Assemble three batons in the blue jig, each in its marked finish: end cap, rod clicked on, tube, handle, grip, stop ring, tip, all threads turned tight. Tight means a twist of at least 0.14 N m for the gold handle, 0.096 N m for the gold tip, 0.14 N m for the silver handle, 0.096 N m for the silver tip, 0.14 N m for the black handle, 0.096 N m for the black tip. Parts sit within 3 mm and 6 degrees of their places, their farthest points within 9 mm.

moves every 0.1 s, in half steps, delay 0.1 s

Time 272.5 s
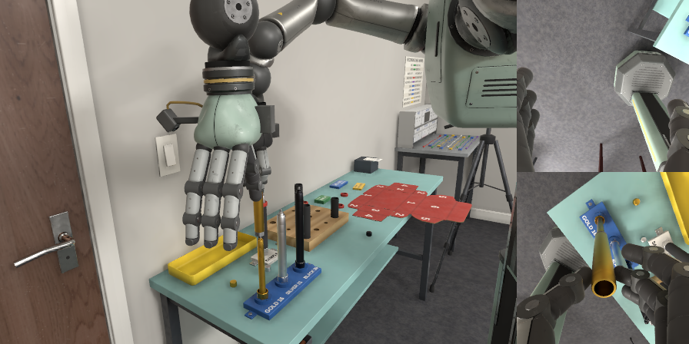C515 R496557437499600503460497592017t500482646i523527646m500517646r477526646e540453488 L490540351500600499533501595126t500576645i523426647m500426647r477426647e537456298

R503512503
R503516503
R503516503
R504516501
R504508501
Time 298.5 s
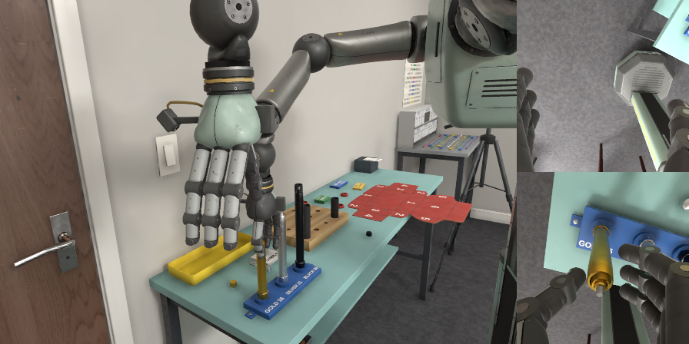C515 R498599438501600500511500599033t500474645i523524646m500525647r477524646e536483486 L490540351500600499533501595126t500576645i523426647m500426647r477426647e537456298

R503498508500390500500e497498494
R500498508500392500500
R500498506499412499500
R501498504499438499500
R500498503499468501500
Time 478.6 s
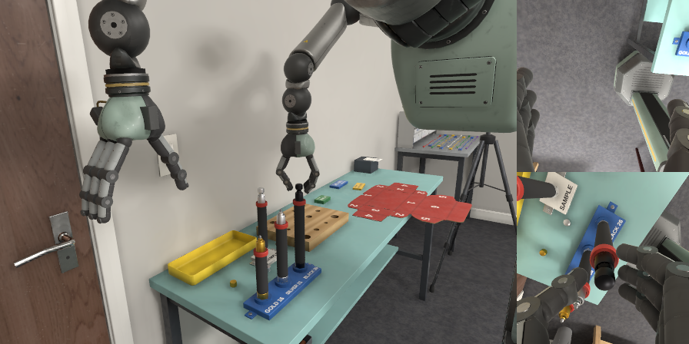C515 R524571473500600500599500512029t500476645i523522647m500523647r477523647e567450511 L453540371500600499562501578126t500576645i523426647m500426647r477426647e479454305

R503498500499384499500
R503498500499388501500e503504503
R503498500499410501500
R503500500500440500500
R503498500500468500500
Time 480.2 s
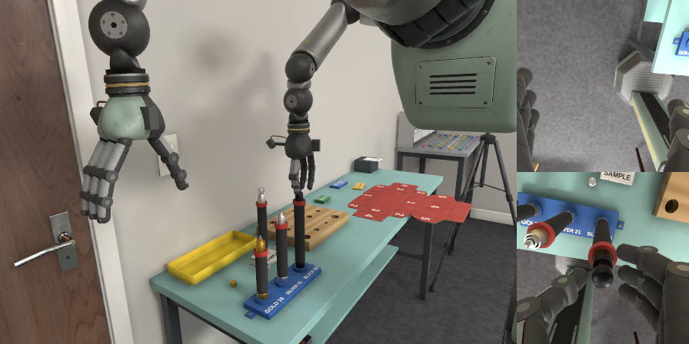C515 R524571473500600500540500592026t500477645i523519646m500520646r477520647e567450511 L453540371500600499562501578126t500576645i523426647m500426647r477426647e479454305

Ri500482494m500480492r500482494
Rt500506500i500486494m500481491r500485494
Rt500511499m500481491
Rt500516497m500482491
Rt500521494m500482490
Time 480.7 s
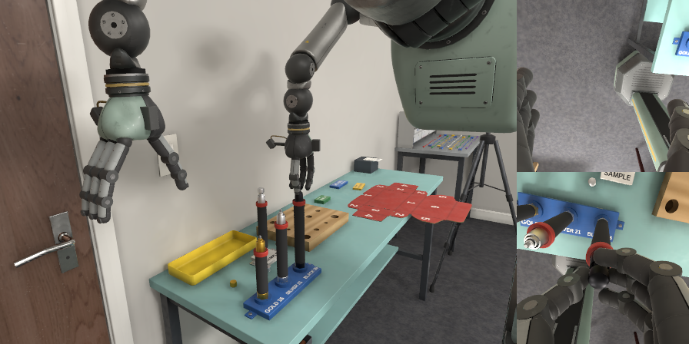C515 R524571473500600500540500592013t500480647i523499639m500511644r477499640e567450511 L453540371500600499562501578126t500576645i523426647m500426647r477426647e479454305

Rt500524490m500481490
Rt500525488
hold
hold
hold
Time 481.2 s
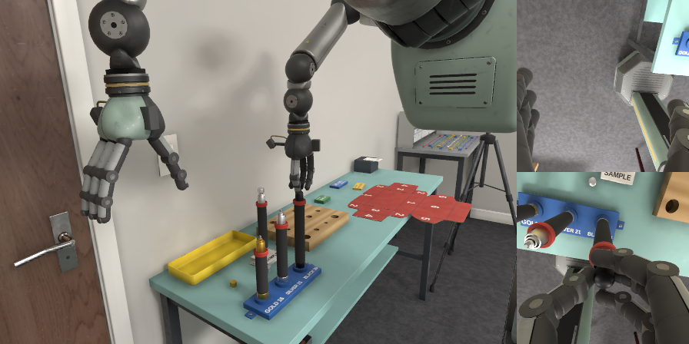C515 R524572473500600500540500592013t500486646i523498639m500516645r477498639e567450511 L453540371500600499562501578126t500576645i523426647m500426647r477426647e479454305

hold
R503498500500516500500
R501498501500536500500
R501498501500564500500
R503498500501586501500
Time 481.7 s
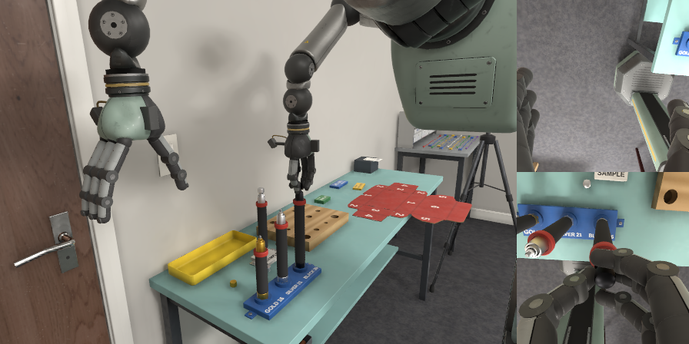C515 R524572473500600500563500578013t500486645i523498639m500516645r477498639e567452512 L453540371500600499562501578126t500576645i523426647m500426647r477426647e479454305

R503498500501596501500
R503498500500598500500
R503498503500596500500
R503498503501594501500e504518510
R503498500501572501500
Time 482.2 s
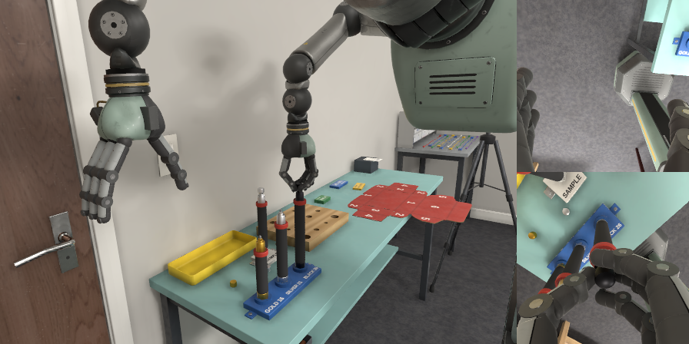C515 R524572473500600500600500499013t500486645i523498639m500517645r477498639e569458516 L453540371500600499562501578126t500576645i523426647m500426647r477426647e479454305

R503498500500550500500
R503498500499538501500
R503498500500534500500
R504498501500532500500
R503498500501532501500
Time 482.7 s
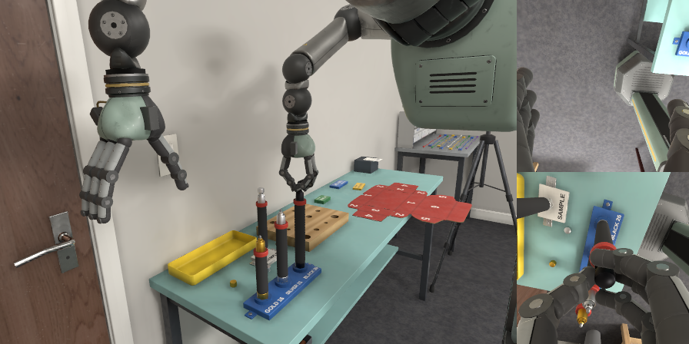C515 R524572473501600500592499461013t500486645i523498639m500517645r477498639e570461517 L453540371500600499562501578126t500576645i523426647m500426647r477426647e479454305

R503498500501532501500
R503498500500530500500
R503498503500532500500e501502501
R504498501500532500500
R504498501500532500500
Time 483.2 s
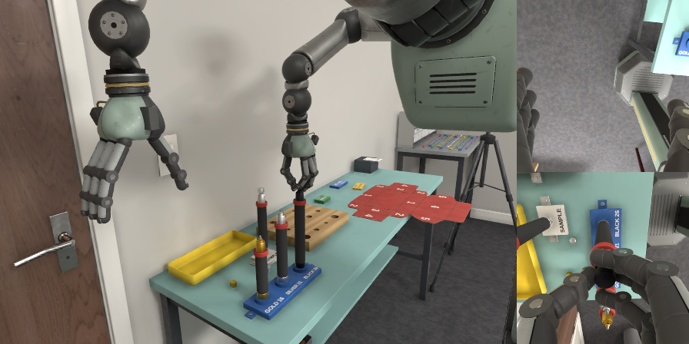C515 R524572473501600500574500433013t500486645i523498639m500517645r477498639e570462518 L453540371500600499562501578126t500576645i523426647m500426647r477426647e479454305

R503498500500532503500
R503498500501532501500
R504498501500532500500
R504498501500532500500
R504498501500530500500
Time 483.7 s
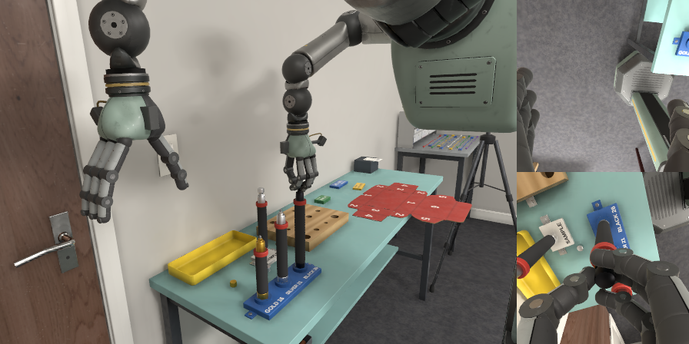C515 R524572473500600500553500415013t500486645i523498639m500517645r477498639e571465519 L453540371500600499562501578126t500576645i523426647m500426647r477426647e479454305

R503498500500532500500
R503498500500530500500
R504498501500490500500
hold
hold
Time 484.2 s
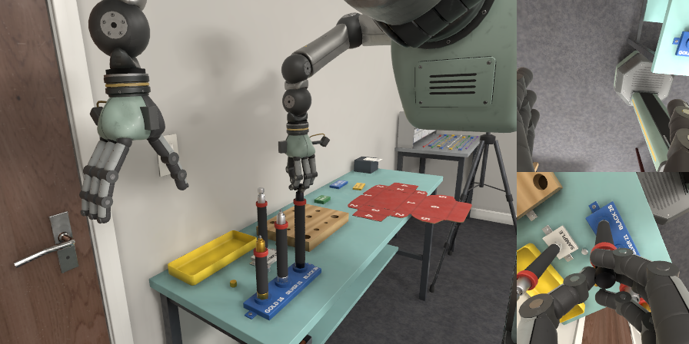C515 R524572474501600500546500411013t500486645i523498639m500517645r477498639e572466519 L453540371500600499562501578126t500576645i523426647m500426647r477426647e479454305

hold
hold
R503498500500506500500
R503496500500512500500
R503496500501514501500
R503498500501514501500
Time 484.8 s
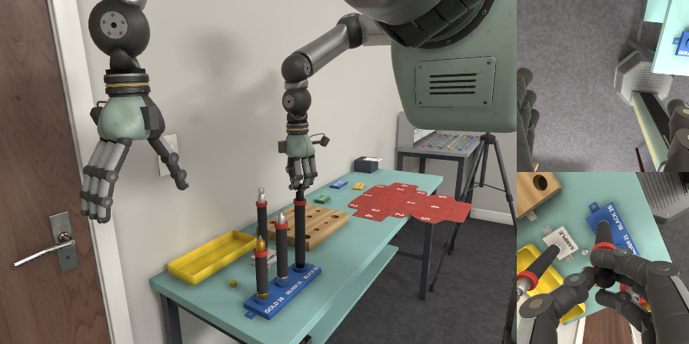C515 R524572474501600500540500408013t500486645i523498639m500517645r477498639e572466519 L453540371500600499562501578126t500576645i523426647m500426647r477426647e479454305

R504498499500514500500
R504496501499512501500
R504498501499510501500
R503498500500500500500
R503498500
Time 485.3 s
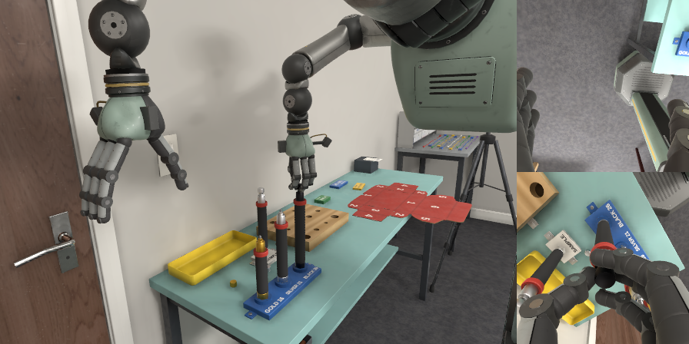C515 R524572473500600499533499406013t500486645i523498639m500517645r477498639e572467519 L453540371500600499562501578126t500576645i523426647m500426647r477426647e479454305

hold
hold
hold
Rt500499500m500477490
Rm500488496
R504496501500502500500t500501500m500501500
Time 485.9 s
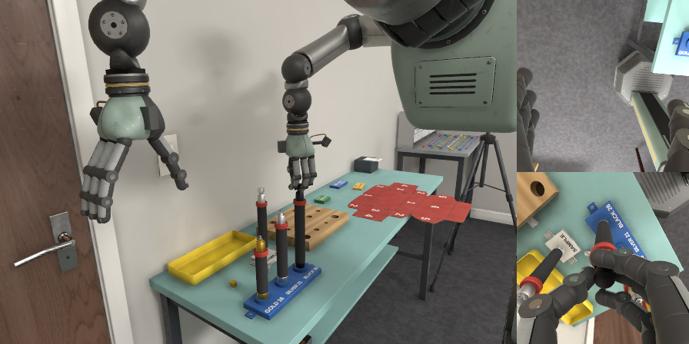C515 R524571473501600500534499406014t500482647i523498639m500514645r477498639e572467519 L453540371500600499562501578126t500576645i523426647m500426647r477426647e479454305

Rt500504499i500501500r500501500
Rt500503498m500503500
Rt500501499i500502500m500501500r500502500
R503496500t500500499i500503500m500501500r500503500
R503486500t500495500i500508502m500505500r500508502
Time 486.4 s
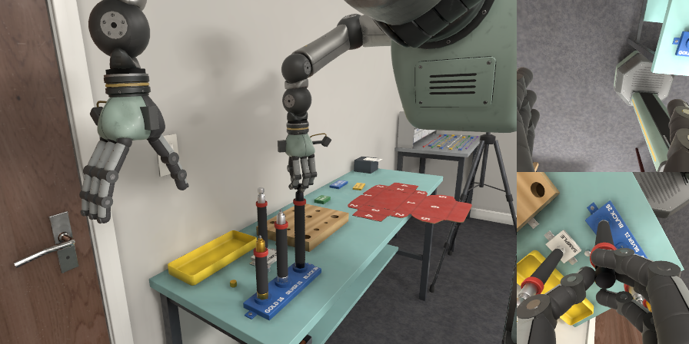C515 R524571474501600499533499406018t500483645i523501639m500520646r477500639e572466519 L453540371500600499562501578126t500576645i523426647m500426647r477426647e479454305

R504470499t500490499i500516505m500511500r500516505
R504446499i500518506m500512501r500519506
R504426501i500516505m500507501r500516505e513444499
R504428501t500497500i500510503m500501501r500510503e511430491
R504444499501498501500t500499500m500498500r500506501e508446491
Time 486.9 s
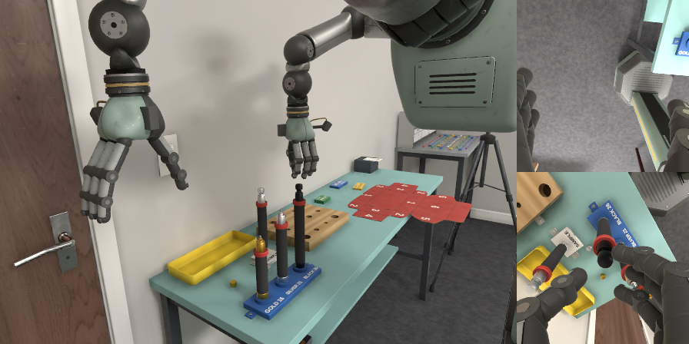C515 R524557474500600500533499406038t500474645i523520646m500530647r477520646e575455519 L453540371500600499562501578126t500576645i523426647m500426647r477426647e479454305

R503474497i500503501m500497500e503480497
R501498501m500497500e500496500
R503514503m500497500
R504520501i500501500m500497500
R503514500m500497500
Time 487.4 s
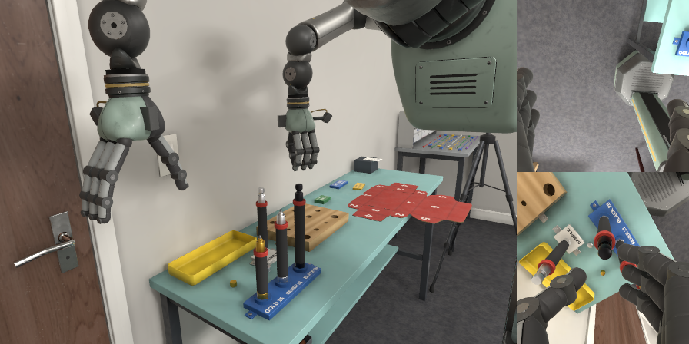C515 R524556474500600500534500406034t500474645i523523646m500526647r477524646e575453518 L453540371500600499562501578126t500576645i523426647m500426647r477426647e479454305

hold
hold
hold
B500501501
B501507511
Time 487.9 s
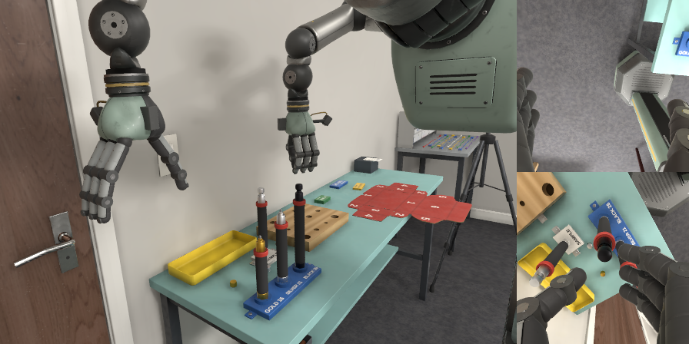C515 R524557473500600500534500406032t500474645i523524646m500524647r477524646e574454518 L453540371500600499562501578126t500576645i523426647m500426647r477426647e479454305

B502518528
B503529543
B503533548
B503530545
B502520530
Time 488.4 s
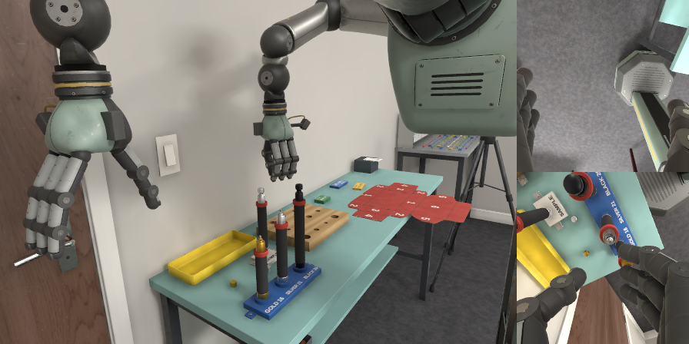C515 R502557450500600500548500412032t500474645i523524646m500524647r477524646e546454503 L447540339500600500550500587126t500576645i523426647m500426647r477426647e483454278

R513498510
hold
hold
hold
R494500489500500500500
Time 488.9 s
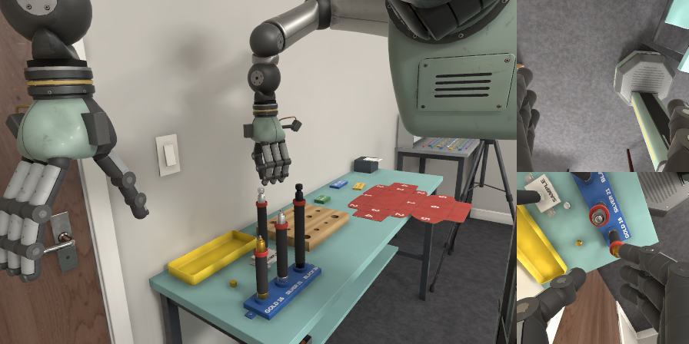C515 R503557451499600499549500413032t500474645i523524646m500524647r477524646e544454502 L449538339499600498549502587126t500576645i523426647m500426647r477426647e484453276

hold
hold
hold
hold
hold
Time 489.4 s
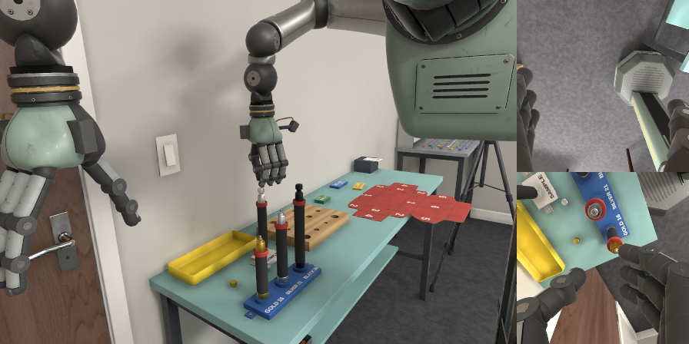C515 R500557448500600500549500413032t500474645i523524646m500524647r477524646e543454501 L447540335500600500548500588126t500576645i523426647m500426647r477426647e484454275

R499494507t500501500 L504496504
R487492504
R473512507500498500500 L500502494
R463542514
R455574523500496500500
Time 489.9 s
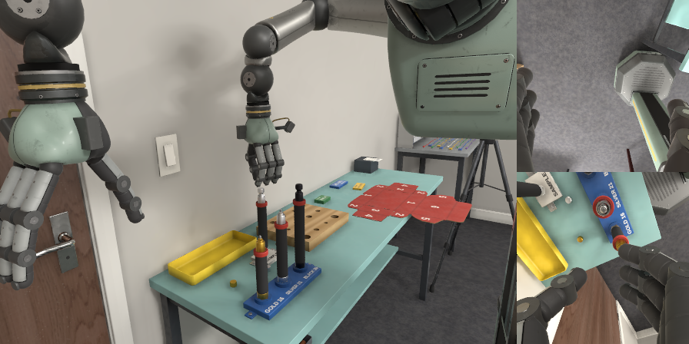C515 R495560450500600500550500413031t500475645i523524646m500524647r477524646e541456500 L447540335500600499548501587126t500576645i523426647m500426647r477426647e484454275

R448596530500494500500
R444610534e463566475
R445618533500494503500e462572465
R451622527500494503500e463580461
R459626521501494501500
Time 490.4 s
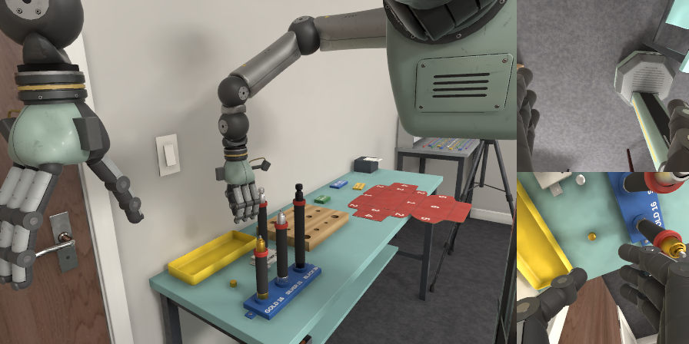C515 R479594459501600500554499416031t500475645i523524646m500524647r477524646e532475492 L447540336500600499549501587126t500576645i523426647m500426647r477426647e484454275

R473620516501494501500
R486618509500494503500
R494598506500496503500
R501576504e498570470
R503548500e503550480
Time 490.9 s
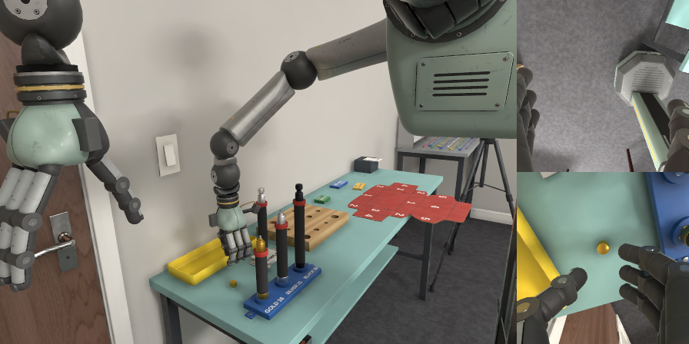C515 R475619461500600500558500418031t500475645i523524646m500524647r477524646e528497482 L447540336500600499548501587126t500576645i523426647m500426647r477426647e484454275

R506530500
R501512501
hold
hold
hold
hold
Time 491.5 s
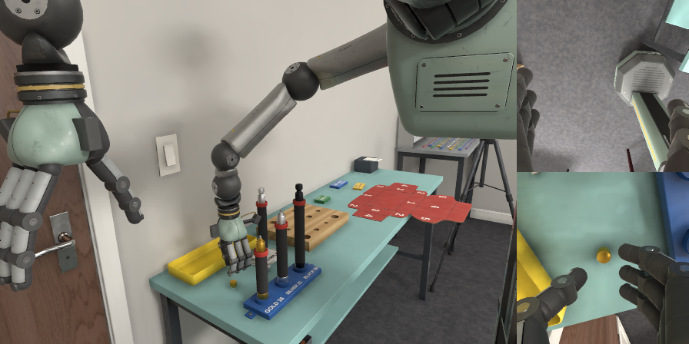C515 R475623461500600500558500418031t500475645i523524646m500524647r477524646e528501480 L447540335500600499548501587126t500576645i523426647m500426647r477426647e484454275

R503498500500498500500
R503504500e497510500 Le497508503
R503510497
R501520496
R500530494
R503542494
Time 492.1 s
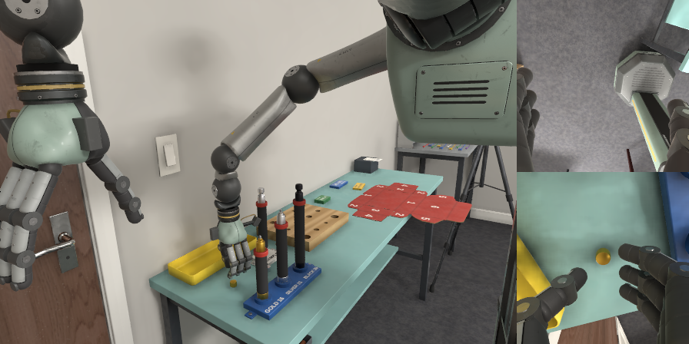C515 R475627460500600500558500419031t500475645i523524646m500524647r477524646e528505478 L447540336500600499549501587126t500576645i523426647m500426647r477426647e484455275

R500540497
R503534500
R504526501e506534480
R504514501
hold
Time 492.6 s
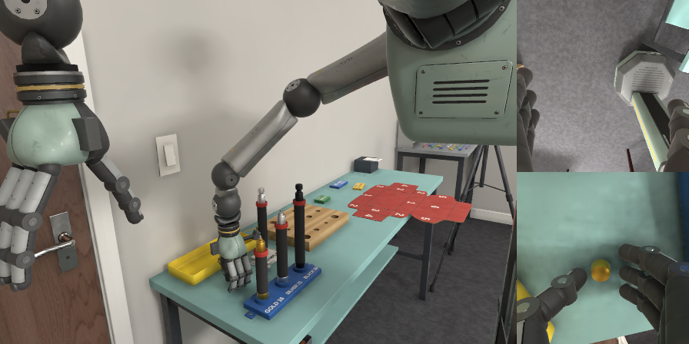C515 R474636459500600500558500419031t500475645i523524646m500524646r477524646e529513473 L447540335500600499548501587126t500576645i523426647m500426647r477426647e484456275

hold
Rm500499500
hold
R504502501500502500500t500503500i500497500m500497500r500498500
Rt500506500i500493500m500493500r500494500
R506502503t500510500i500490500m500490500r500491500
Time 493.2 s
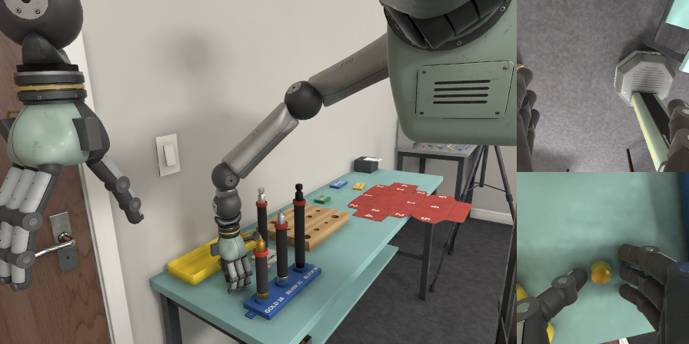C515 R474636459500600500558500418025t500478645i523520646m500521646r477520646e529513473 L447540335500600499548501587126t500576645i523426647m500426647r477426647e484455275

Rt500502500i500499500m500499500r500499500
Rt500506498i500498499m500498499r500498499
Rt500510497i500496499m500496499r500496499
Rt500510497i500495499m500495499
hold
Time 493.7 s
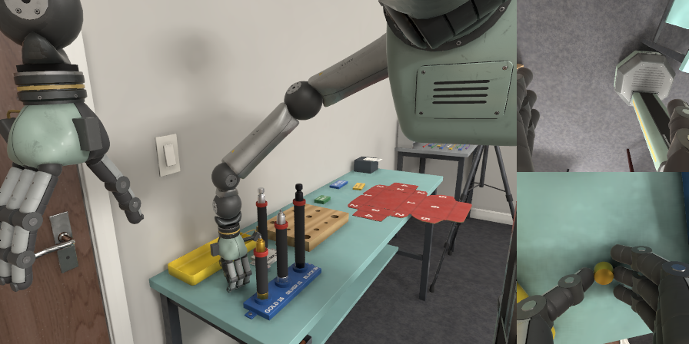C515 R474636460500600500558500418015t500484644i523514646m500518646r477515645e529513473 L447540335500600499548501587126t500576645i523426647m500426647r477426647e484455275

R506494500500496500500m500495499
R506484500500490500500i500499500r500499500
R503466500500476500500i500499500m500492498r500499500
R504446499500454500500
R508434497500434500500i500499500r500499500e495444531
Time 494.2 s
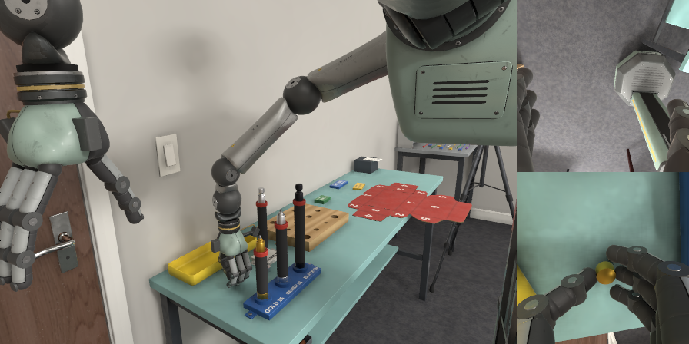C515 R475630459500600500573500431015t500486643i523512645m500519647r477513645e528506477 L447540336500600499548501587126t500576645i523426647m500426647r477426647e484456275

R510426496499416499500r500499500e495438528
R513422493499404499500m500491498e497438528
R517420491500402500500m500491497e497434525
R524422487500400500500i500499500e502432524
R528426483499400499500e502440518
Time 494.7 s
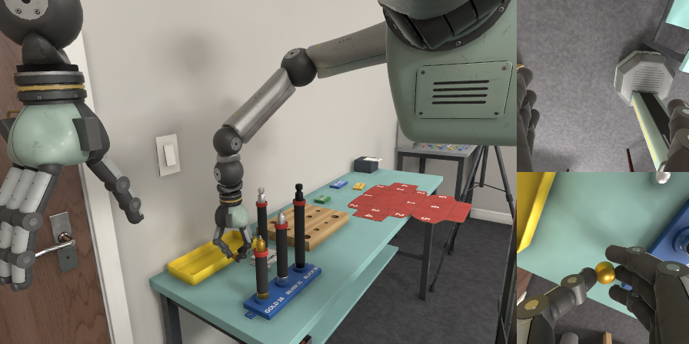C515 R478609457499600500599501512015t500486643i523512645m500518647r477512645e528488486 L447540336500600499549501587126t500576645i523426647m500426647r477426647e484455275

R532430479499400499500
R537430474499400499500e503440514
R539432474500400500500e510444515
R539434474500400500500e506436503
R541434476499400499500
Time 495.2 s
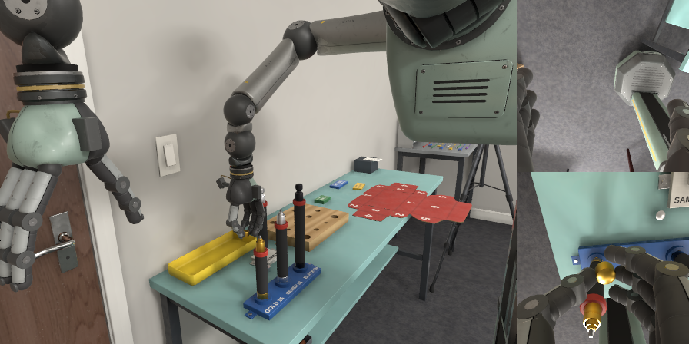C515 R488591450499600500548500588015t500486643i523511645m500518647r477512645e530470490 L447540336500600499548501587126t500576645i523426647m500426647r477426647e484455275

R542436474499400499500
R542440471499404499500
R544446473501408499500
R539462474500422500500
R535484476499438499500
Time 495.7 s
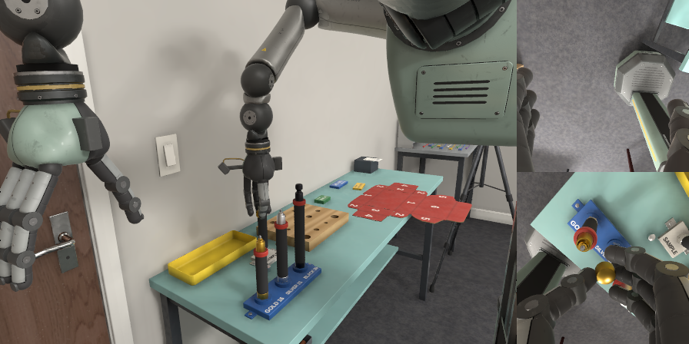C515 R498576443500600500464500593015t500486643i523511645m500518647r477512645e533453488 L447540335500600499549501587126t500576645i523426647m500426647r477426647e484456275

R528502483499454499500t500505499m500490497r500499500
R517514491500472500500
R507514499500486500500
hold
R503502500
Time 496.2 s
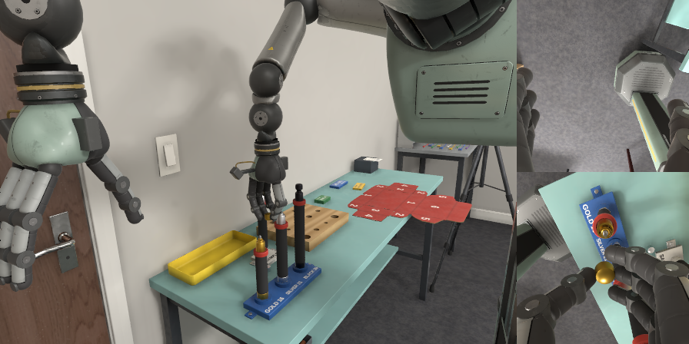C515 R502578441500600500442500581015t500485644i523511645m500518647r477511645e531453486 L447540336500600499548501587126t500576645i523426647m500426647r477426647e484455275

hold
hold
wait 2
R501496501
hold
R503496500
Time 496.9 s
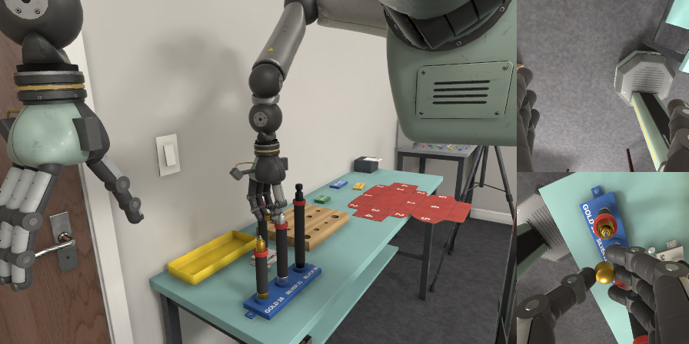C515 R502578440500600500442500581015t500485644i523511645m500518647r477511645e531453486 L447540336500600499548501587126t500576645i523426647m500426647r477426647e484456275

hold
hold
R500502500
R499506499501500501500
R496512496503500503500
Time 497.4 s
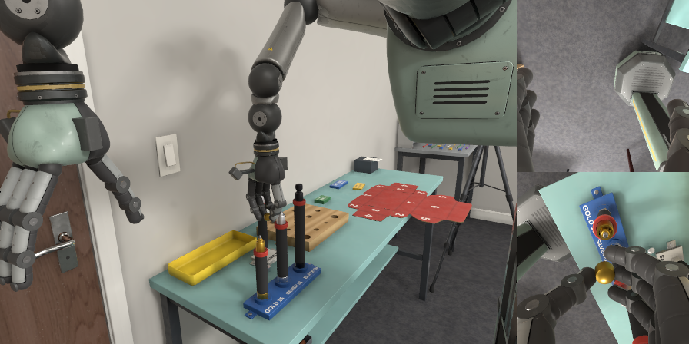C515 R501579440500600500442499581015t500485644i523511645m500518647r477511645e531453485 L447540336500600499548501587126t500576645i523426647m500426647r477426647e484456275

R490516493503500503500
R489518492504500504500t500506498i500499500m500489496e480512475
R489520492504500504500
R489520492504500504500
R490518493e490528496
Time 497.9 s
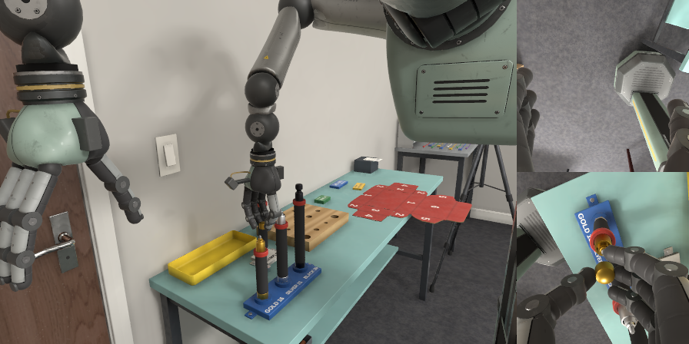C515 R497585438497600504442494581015t500485644i523510645m500518647r477511645e526457480 L447540335500600499548501587126t500576645i523426647m500426647r477426647e484455275

R493512496501500504500e496528504
R497508497e499522507
R500502500501500501500e497512500
Re497508497
R503498500
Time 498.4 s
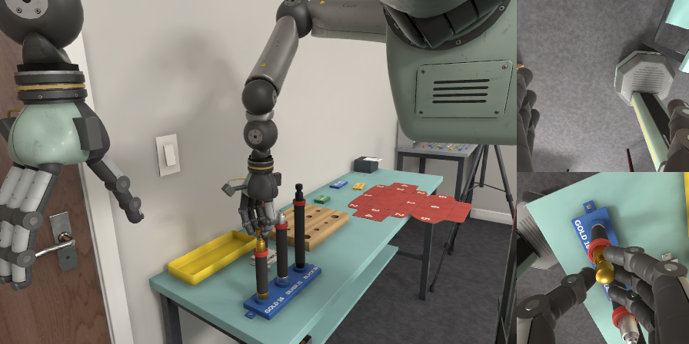C515 R496586437495600505442493581015t500485644i523510645m500518647r477511645e526462481 L447540336500600499549501587126t500576645i523426647m500426647r477426647e484455275

hold
hold
R504502501
R504504501
R503506500
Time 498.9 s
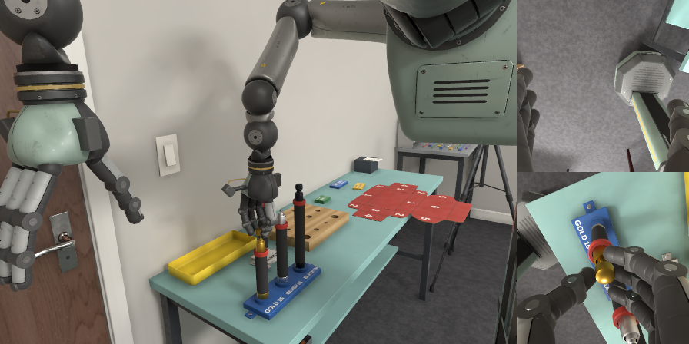C515 R496587437495600505442493581015t500485644i523510645m500518647r477511645e526462481 L447540336500600499548501587126t500576645i523426647m500426647r477426647e484455275

R503506500
R503506500
R501506501
R503498500
hold
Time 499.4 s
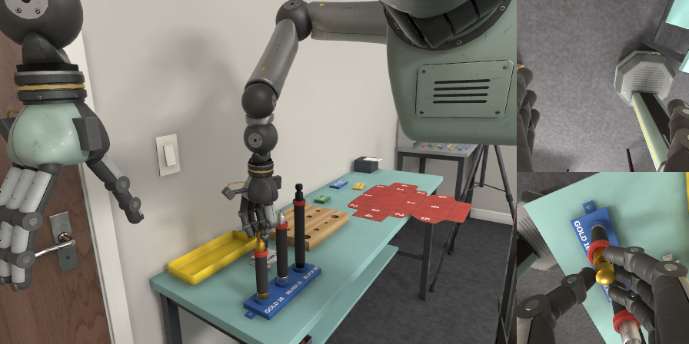C515 R496588437495600505442493581015t500485644i523510645m500518647r477511645e525463481 L447540335500600499548501587126t500576645i523426647m500426647r477426647e484455275

hold
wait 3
R503502500
R501508499
R501510501
R501512501
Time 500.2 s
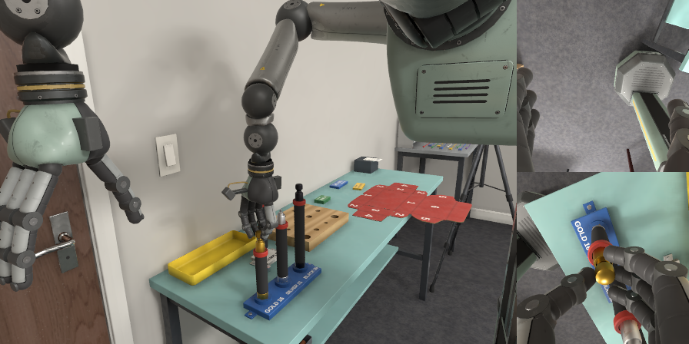C515 R496589437495600505442493581015t500485644i523510645m500517646r477511645e525464480 L447540335500600499548501587126t500576645i523426647m500426647r477426647e484455275

hold
R503502500
hold
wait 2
Rt500510497i500497499m500487496r500497499
Rt500513495i500496498m500486495r500496498
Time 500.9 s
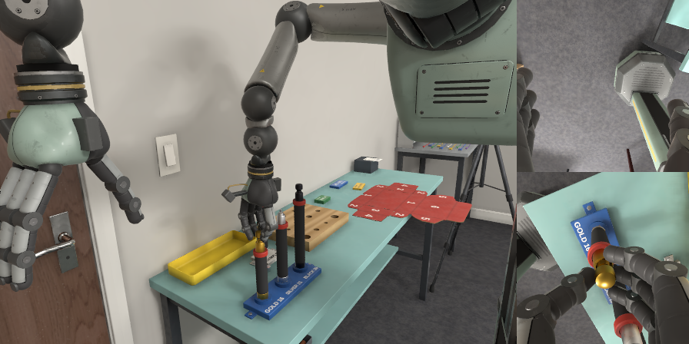C515 R496589437495600505442493581014t500485644i523510645m500517646r477511645e525464480 L447540335500600499548501587126t500576645i523426647m500426647r477426647e484455275

hold
R504502501500504500500m500484494r500497499
R503502500500522500500
R500500500500544500500e504532516
R500502500500576500500
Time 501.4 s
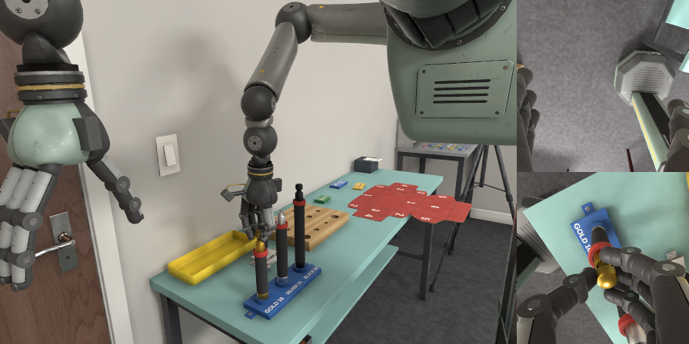C515 R496589437496600506456493590013t500487644i523506643m500518646r477507643e525467482 L447540335500600499548501587126t500576645i523426647m500426647r477426647e484455275

R500502503500602500500
R499500501500614500500
R499502501500614500500
R500502503500614500500
R500500506500614500500
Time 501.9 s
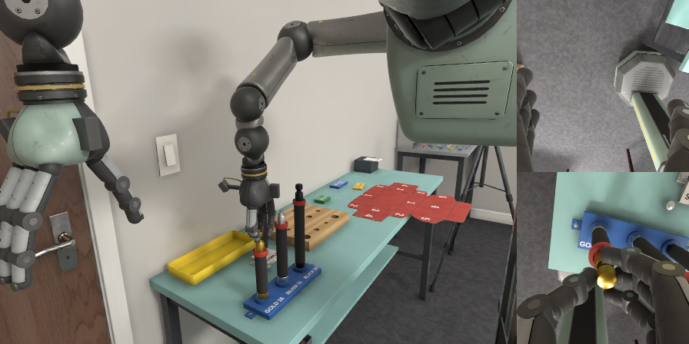C515 R495590437504600506562493579013t500487644i523506643m500518646r477506643e526477485 L447540335500600499548501587126t500576645i523426647m500426647r477426647e484456275

R500502506501616501500e510528513
R500502506501616501500
R503502506499616501500
R504502507499616501500
R504502507500614500500e517526520
